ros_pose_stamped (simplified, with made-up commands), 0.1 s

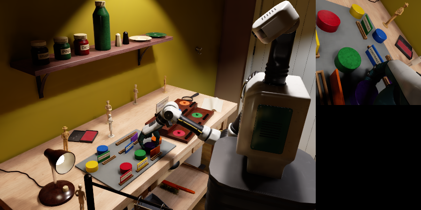R 484 -254 911, 0 0 -100, 93 38 0, 48, tips 15 15 124, 24 78 125, 6 78 125, -10 40 59, -21 39 54. Base. Camera 93 863 1684, 27 -87 -42, -95 -31 2
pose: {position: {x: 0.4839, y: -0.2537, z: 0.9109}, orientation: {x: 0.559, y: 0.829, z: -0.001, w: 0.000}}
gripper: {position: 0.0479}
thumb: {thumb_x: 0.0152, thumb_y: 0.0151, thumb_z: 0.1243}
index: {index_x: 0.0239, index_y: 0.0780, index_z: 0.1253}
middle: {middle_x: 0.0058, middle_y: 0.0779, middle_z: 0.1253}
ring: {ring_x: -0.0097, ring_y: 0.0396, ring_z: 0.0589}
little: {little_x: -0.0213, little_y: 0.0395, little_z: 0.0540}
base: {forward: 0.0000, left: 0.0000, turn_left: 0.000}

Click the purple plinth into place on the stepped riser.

pose: {position: {x: 0.4836, y: -0.2542, z: 0.9210}, orientation: {x: 0.557, y: 0.831, z: -0.001, w: 0.000}}
gripper: {position: 0.0332}
thumb: {thumb_x: 0.0180, thumb_y: 0.0464, thumb_z: 0.1165}
index: {index_x: 0.0220, index_y: 0.0615, index_z: 0.1223}
middle: {middle_x: 0.0058, middle_y: 0.0615, middle_z: 0.1210}
ring: {ring_x: -0.0098, ring_y: 0.0406, ring_z: 0.0577}
little: {little_x: -0.0212, little_y: 0.0405, little_z: 0.0526}
